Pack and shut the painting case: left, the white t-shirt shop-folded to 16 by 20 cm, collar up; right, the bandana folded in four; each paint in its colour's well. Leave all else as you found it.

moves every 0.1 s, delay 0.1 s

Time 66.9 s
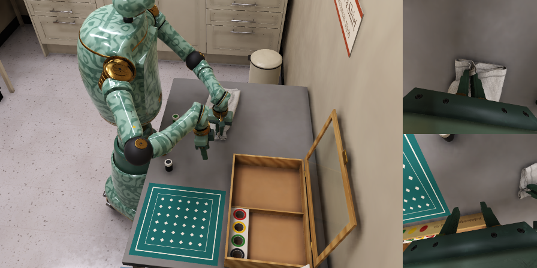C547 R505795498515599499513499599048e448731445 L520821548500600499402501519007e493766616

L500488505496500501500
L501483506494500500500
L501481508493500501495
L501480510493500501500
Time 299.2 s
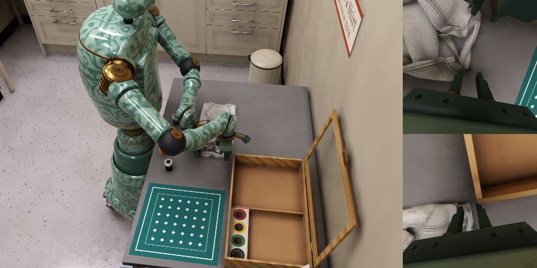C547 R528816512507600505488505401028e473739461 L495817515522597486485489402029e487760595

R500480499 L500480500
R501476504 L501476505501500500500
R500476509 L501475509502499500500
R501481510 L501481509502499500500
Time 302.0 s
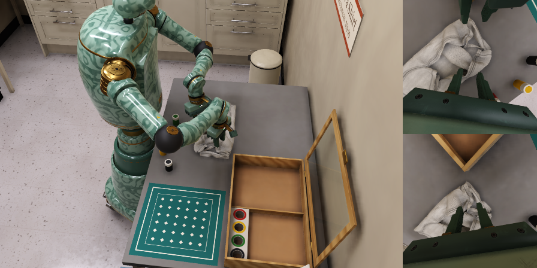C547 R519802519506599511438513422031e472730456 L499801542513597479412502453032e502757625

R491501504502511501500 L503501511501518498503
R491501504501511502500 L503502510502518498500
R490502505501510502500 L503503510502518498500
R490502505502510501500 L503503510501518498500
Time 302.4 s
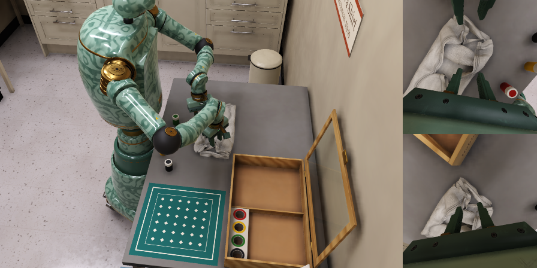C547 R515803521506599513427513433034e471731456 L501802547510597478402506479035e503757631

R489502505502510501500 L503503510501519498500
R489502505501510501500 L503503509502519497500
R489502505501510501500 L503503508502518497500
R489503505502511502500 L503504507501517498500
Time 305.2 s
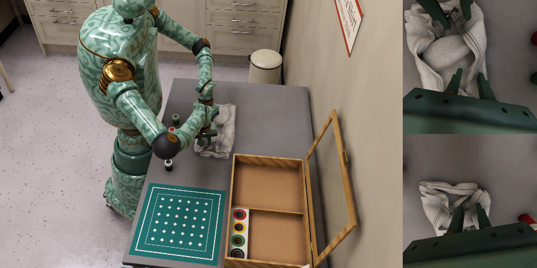C547 R504816529507598516401508491027e469740457 L505819554502598479415513551035e499762639

L500500500
R500499500 L500500500
hold
hold
hold
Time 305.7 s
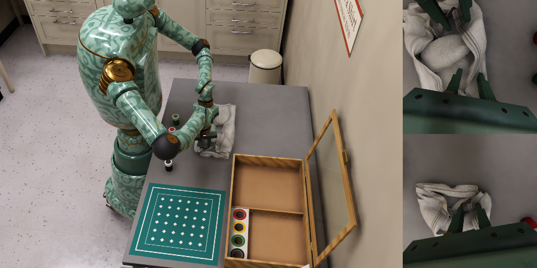C547 R504818529507598516401509491027e469741458 L505820554503598479415513551035e499763638

R500500500500500500492 L500499500500500500491
hold
hold
hold
R499499500500500500493 L499500500500500500491
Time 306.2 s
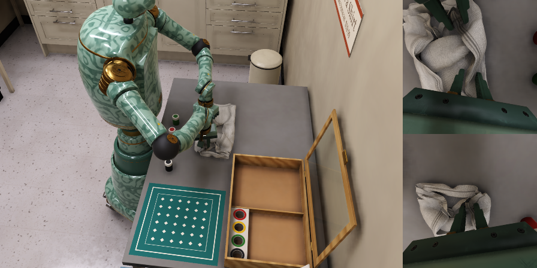C547 R504818529507598516401509491019e469741458 L505820554503598479415513551026e499763638

hold
hold
R500500500
R500500500500500500496 L500500500500500500491
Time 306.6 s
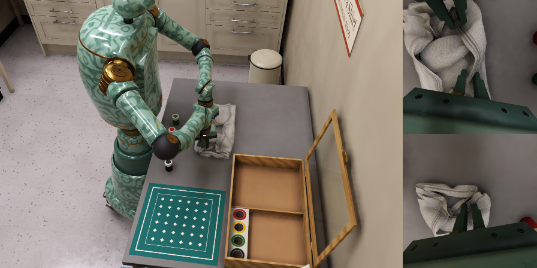C547 R504818529507598516401508491012e469741458 L504820554503598479415513551017e499763638

hold
L500499500500500500503
hold
hold
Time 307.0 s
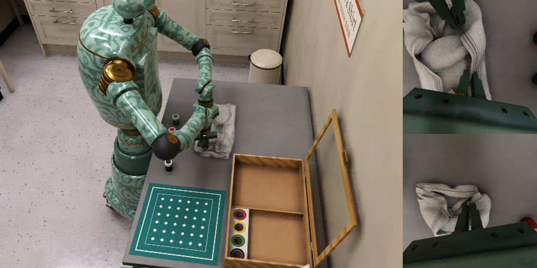C547 R504818529507598517401508491007e469741458 L505820554502598479415513551008e499763638

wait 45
R500500500500500500495 L499500500500500500495
hold
hold
hold
hold
hold
hold
hold
hold
hold
R499497499500501500500 L500498501500499500500
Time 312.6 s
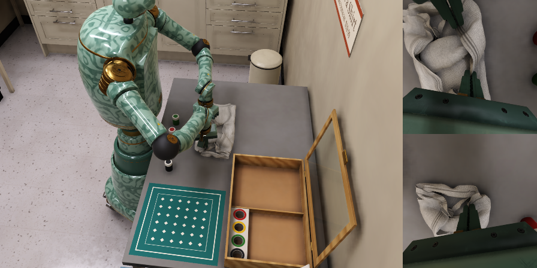C547 R504818529507598517401508491002e469741458 L504820554502598479415513551003e499763638

R499495497500502500500 L501496501500498501500
R499493494499503501500 L502494500500496502500e500500500
R499492492499503501500 L502493500500494502500
R499493491499504501500 L502493500501493502500
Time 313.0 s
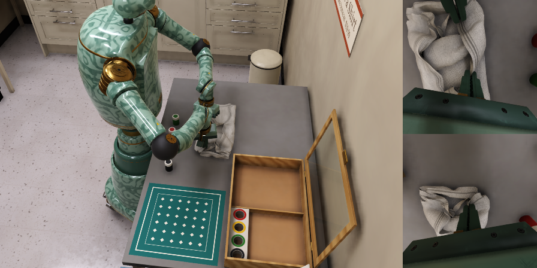C547 R504816527507599516400508494002e468740457 L505818555501598479412511547003e499762638

R500493490499505502500 L503493500501492502500
R501494490499505502500 L504495500501492502500
R500497490499504502500 L504497500501492502500
R500499490499504502500 L505499500500492502500
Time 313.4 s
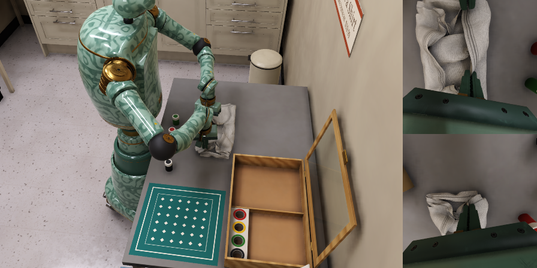C547 R504813523505599514400505501002e467737454 L507815555501598481407508537003e500761638

R501500490498504502500 L505500500500493503500
R503500490498504502500 L505500500501493503500
R504501490499505502500 L506499499501492502500
R504503491499505502500 L506500499501492502500
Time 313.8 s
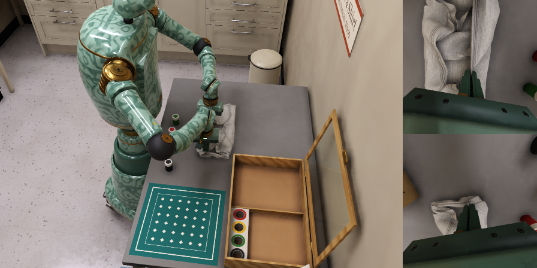C547 R505813518503599512400502507002e466736453 L509815554499598482403504526003e501761637

R504503492499504501500 L505500500501494502500
R503503494499502501500 L505500501501495502500
R502502495499502501500 L503500500500497501500
R500501497 L501500500500498500500
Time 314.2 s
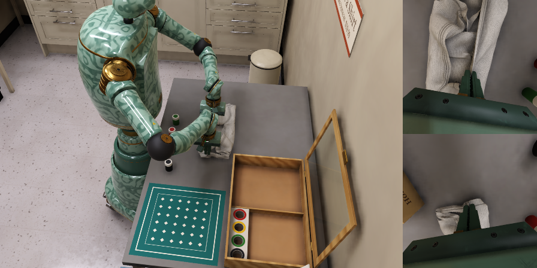C547 R507815515501599511401500512002e465736453 L511816554498598483401501517003e501760635

hold
hold
hold
R501505501 L500504500
R501509502500500500510 L500508500500500500510
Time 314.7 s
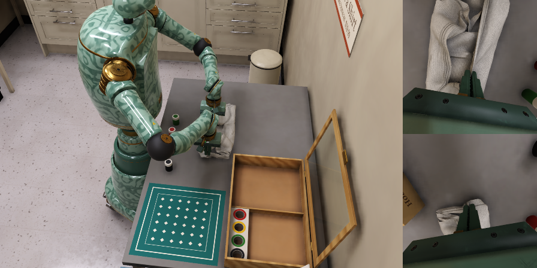C547 R507815515501599511401500513002e465736453 L511816554498598483401501516003e501760635

R502508501500500500508 L501507500500500500507
R503504501500500500504 L503503500500501500506
R504499501 L504499499
R505496500500500500509 L505496499500500500504
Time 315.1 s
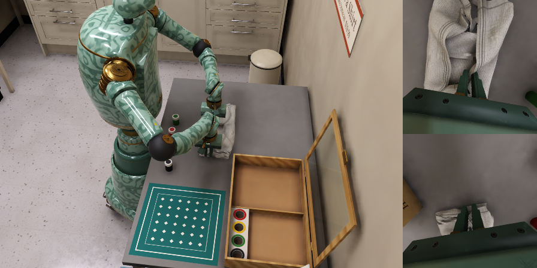C547 R508818515501599511401500513011e466737454 L512818554498598483401501516016e500761635

R506491500 L506491499
R507487500500500500504 L506486499500500500504
R507481501 L507482499
R508478503 L508479499
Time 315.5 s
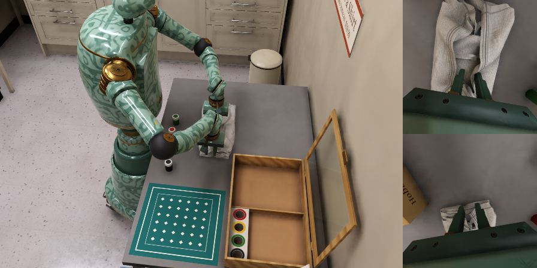C547 R510815515501599511401500513024e467736455 L515815553498598483401500516024e502759634

R508482507501499499500 L509483500499499500500
R509488510502499498503 L511489501499499499504
R509491512502500498500 L511492502499499499500
R509492512502500498500 L511493501498499499500
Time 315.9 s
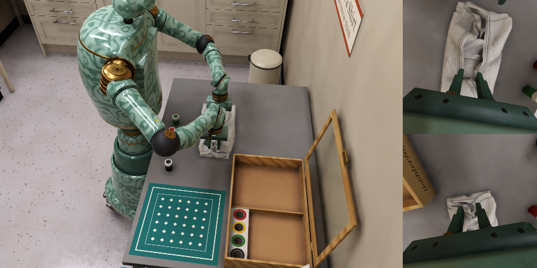C547 R514807518502599512401501512027e469733455 L519808553498598482401501515028e504755634

R509494512502500498500 L511495501498498499500
R508496511502500499503 L510496501499498499504
R506498509502500499500 L507497501499499499500
R504499506 L504499501
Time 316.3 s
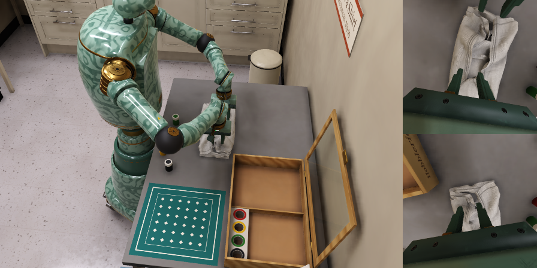C547 R518804523505599515401503513030e473733458 L524806554500598480401503513032e505754635

R501499503501500499500 L502500500
hold
hold
hold
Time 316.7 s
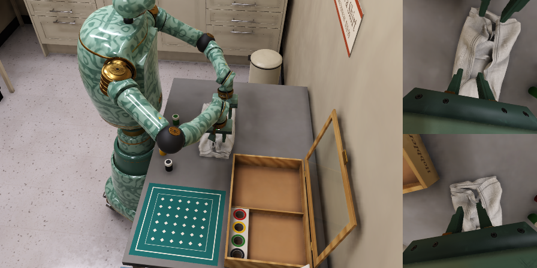C547 R519804524506598517401504513030e473733458 L525805554500598479401503513032e505753635

R499502500 L499502501
R499505500499500500500 L499505501
R499509499498501501500 L500509501
R499511498498502501497e503501503 L500512500501500500500
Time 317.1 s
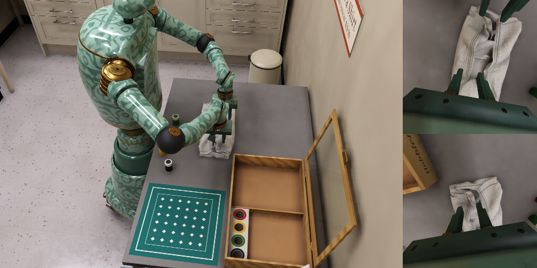C547 R519806524506599516401504513030e473734459 L525807554500598479401503513032e505754635

R498512498498502500500 L500513500
R499512499499502500500 L499513500501500499500
R499513500 L499513501
R499512500 L500513501501500500500
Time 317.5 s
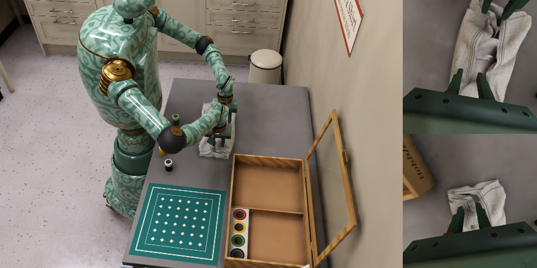C547 R519811524505599514401503516027e474735460 L525813554501598481401503513032e503757634

R499512499 L500513501
R499512500 L500513500
R498510500 L500510500501500499500
R499506500 L500506500
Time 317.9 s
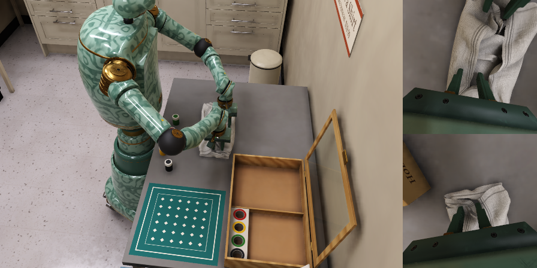C547 R518817524505599514401503516027e474738461 L526819554501598482401503513032e502759633

R500502500 L499503500
hold
hold
hold
R500500500500500500492 L501499500500500500492
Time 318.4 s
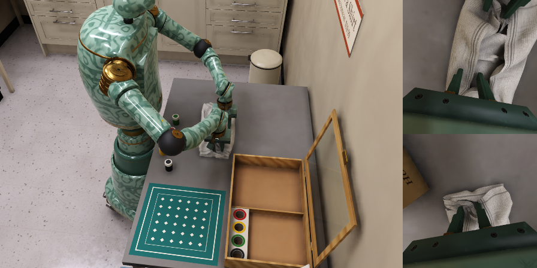C547 R518818524505599514401503516027e474739461 L525820554501598482401504513032e501760633

R500500500500500500490 L502499500500500500484
R499500500500500500494 L503499500
R499499500500500500491 L503500500500500500492
L502500500
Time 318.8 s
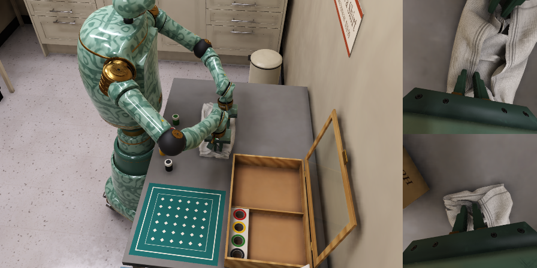C547 R518818524505599514401503516013e474739461 L526820554501598482401504513016e501759632

R500499500500500500495 L502499500500500500495
L502499500
hold
hold
